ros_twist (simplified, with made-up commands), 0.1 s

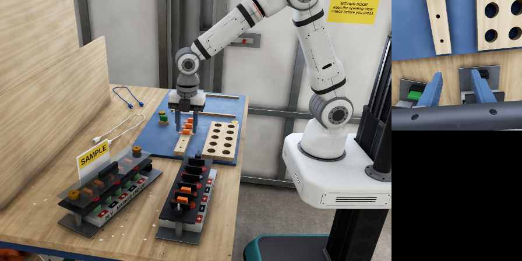R 538 36 130, 0 0 -100, -98 21 0, 44. Camera 550 1066 667, -4 -88 -47, -100 3 2

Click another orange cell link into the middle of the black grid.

twist: {linear: {x: -0.003, y: -0.228, z: -0.012}, angular: {x: 0.06, y: 0.01, z: 0.09}}
gripper: {position: 0.044}
